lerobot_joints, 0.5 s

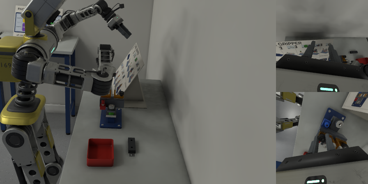R joints 80 5 -81 100 81 -99 147, 348 57 160, 0 0 -100, 80 60 0, 24. L joints 109 80 -78 122 -96 71 32, 462 297 389, 75 -19 -64, -24 -97 0, 45. Torso joints 470. Base. Camera 391 -1369 821, 8 90 -42, 100 -5 8
{"right_j1.pos": 80.0, "right_j2.pos": 5.1, "right_j3.pos": -81.3, "right_j4.pos": 100.0, "right_j5.pos": 81.3, "right_j6.pos": -99.2, "right_j7.pos": 146.8, "right_grip.pos": 21, "left_j1.pos": 109.0, "left_j2.pos": 80.3, "left_j3.pos": -77.7, "left_j4.pos": 122.3, "left_j5.pos": -95.7, "left_j6.pos": 70.6, "left_j7.pos": 31.6, "left_grip.pos": 41, "t1.pos": 470.1, "forward.pos": 0.0, "left.pos": 0.0, "turn_left.pos": 0.0}

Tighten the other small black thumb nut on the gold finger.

{"right_j1.pos": 79.8, "right_j2.pos": 5.3, "right_j3.pos": -81.3, "right_j4.pos": 100.2, "right_j5.pos": 81.1, "right_j6.pos": -99.3, "right_j7.pos": 164.0, "right_grip.pos": 0, "left_j1.pos": 109.0, "left_j2.pos": 80.2, "left_j3.pos": -77.7, "left_j4.pos": 122.3, "left_j5.pos": -95.7, "left_j6.pos": 70.7, "left_j7.pos": 31.6, "left_grip.pos": 41, "t1.pos": 469.9, "forward.pos": 0.0, "left.pos": 0.0, "turn_left.pos": 0.0}
